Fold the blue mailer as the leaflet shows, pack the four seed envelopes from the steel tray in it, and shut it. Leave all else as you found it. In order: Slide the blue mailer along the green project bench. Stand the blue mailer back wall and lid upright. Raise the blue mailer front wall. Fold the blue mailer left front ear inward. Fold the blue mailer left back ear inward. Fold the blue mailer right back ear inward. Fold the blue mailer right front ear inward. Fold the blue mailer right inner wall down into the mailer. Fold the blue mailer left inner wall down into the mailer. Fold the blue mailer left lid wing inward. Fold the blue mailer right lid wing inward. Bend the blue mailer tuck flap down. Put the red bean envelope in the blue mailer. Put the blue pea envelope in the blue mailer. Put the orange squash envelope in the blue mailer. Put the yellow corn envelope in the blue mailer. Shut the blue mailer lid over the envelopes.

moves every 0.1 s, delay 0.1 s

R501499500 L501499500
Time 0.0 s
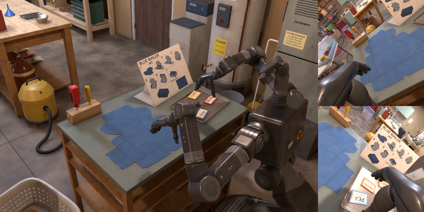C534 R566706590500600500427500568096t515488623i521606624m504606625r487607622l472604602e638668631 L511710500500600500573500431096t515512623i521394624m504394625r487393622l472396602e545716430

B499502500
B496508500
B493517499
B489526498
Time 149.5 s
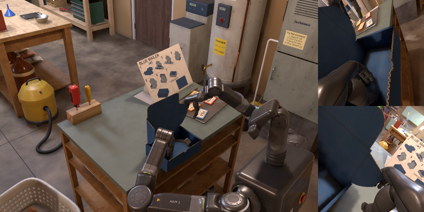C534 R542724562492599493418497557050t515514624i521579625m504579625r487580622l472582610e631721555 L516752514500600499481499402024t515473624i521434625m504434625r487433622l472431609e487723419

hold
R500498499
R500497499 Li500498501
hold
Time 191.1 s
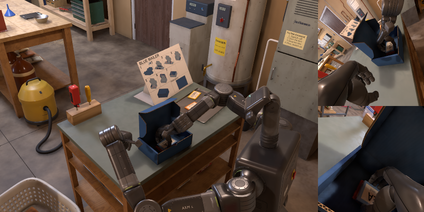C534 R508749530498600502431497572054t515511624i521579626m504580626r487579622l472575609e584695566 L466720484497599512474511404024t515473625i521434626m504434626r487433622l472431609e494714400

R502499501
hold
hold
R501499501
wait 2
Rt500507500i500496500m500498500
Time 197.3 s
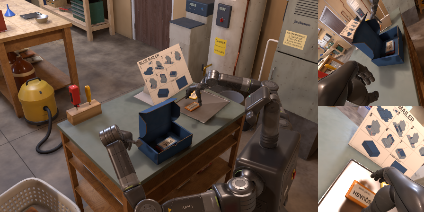C534 R556741623498600502429498571094t515492624i521602626m504601625r487602621l472601604e650701586 L466720484497599512474511404024t515473625i521434626m504434626r487433622l472431609e493714400

hold
R500508500t500502500i500499500m500497500r500496500l500502499
R499518500t500508500i500493500m500491500r500491500l500498501
R500524501t500511500i500489500m500488500r500487500l500494503
R499521501t500511499i500490499m500488500r500487500
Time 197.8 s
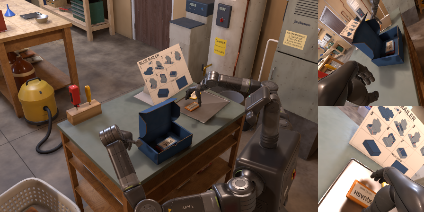C534 R555746624498600502429498571083t515498625i521596626m504595625r487596621l472601604e650703586 L466720484497599512474511404024t515473625i521434626m504434626r487433622l472431609e493714400

R500516500t500510499i500490499m500488500r500487500l500494503
R500513499t500512500i500489500m500488500r500488500l500493503
R501508499t500513500i500487500m500488500r500488500l501491502
R501505499t500507500i500488500m500495500r500495500l501489501
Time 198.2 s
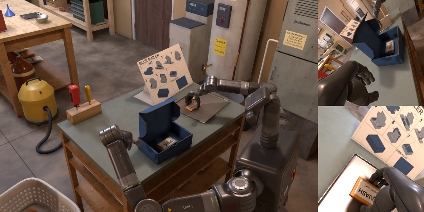C534 R555752624498600502429497571056t515510624i521582625m504580625r487580621l472592608e650704586 L466720484497599512474511404024t515473625i521434626m504434626r487433622l472431609e493714400

R501505499t500504500i500501500m500501500r501500500l500489500
R501505499t500508500i500501500m500500499r501500500
Rt501512499i500499499m500499499
Ri500497499m500497499r500499500
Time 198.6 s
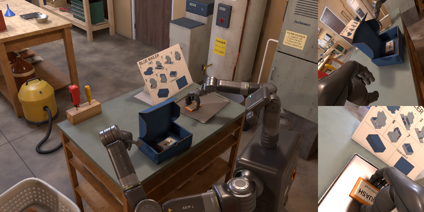C534 R555752624498600502429498571055t515511624i521581625m504580625r488579622l472579609e650704586 L466720484497599512474511404024t515473625i521434626m504434626r487433622l472431609e493714401

Rt501513499i499495499m500495499l500498500
Rt501514499
Ri500495500l500498500
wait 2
R501503500
R501499500
R501492500
R501481499e503493499
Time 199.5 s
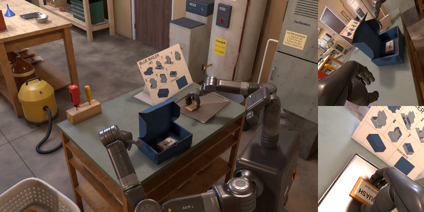C534 R555752624499600501429498571054t516511624i521580625m504580625r488579622l472576609e650704586 L466720484497599512474511404024t515473625i521434626m504434626r487433622l472431609e493714401

R501470499e502490499
R501459498e500486499
R501456499
R500467499
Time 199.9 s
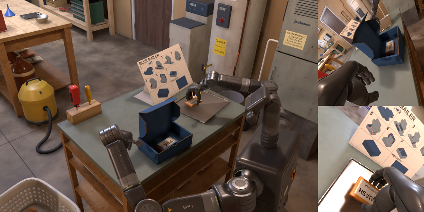C534 R555736624498600502429497571054t516512624i521580625m504580625r488579622l472576609e650700586 L466720484497599512474511404024t515473625i521434626m504434626r487433622l472431609e493714400

hold
R501497499500500500500
hold
hold
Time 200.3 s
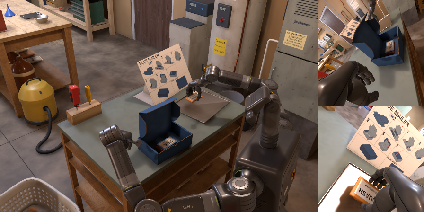C534 R555735624498600502429497571054t516512624i521580625m504580625r488579622l472576609e649699586 L466720484497599512474511404024t515473625i521434626m504434626r487433622l472431609e493714400

R501496476
R501494454
R502491437
R503490437500501500500
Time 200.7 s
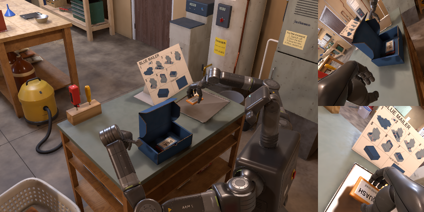C534 R556733610498600502429497571054t516512624i521580625m504580625r488579622l472576609e652699585 L466720484497599512474511404024t515473625i521434626m504434626r487433622l472431609e493714400

R503491437t499513499i500494500
R502492438e496492500
R502492438e491489500
R502491437
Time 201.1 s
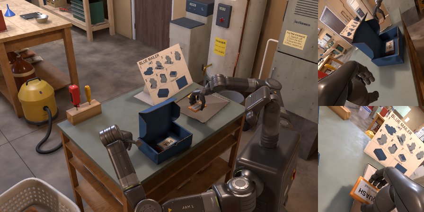C534 R557730587498600502430497571054t515512624i521580626m504580625r488579622l472576609e652696585 L466720484497599512474511404024t515473625i521434626m504434626r487433622l472431609e493714400

R502492436
R502492437500501499500
R502492437
R501491438e463481499 Le500500500
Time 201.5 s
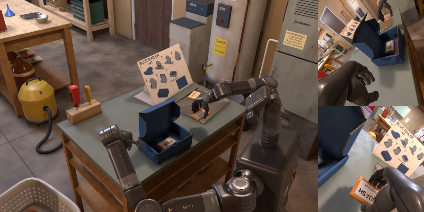C534 R558728564498600503431497572054t515512624i521580626m504580625r488579622l472576609e643692586 L466720484497599512474511404024t515473625i521434626m504434626r487433622l472431609e494714400

R496492440499500500500e455479497
R488494445e448479492
R474498453e439483488
R461500460e435486484
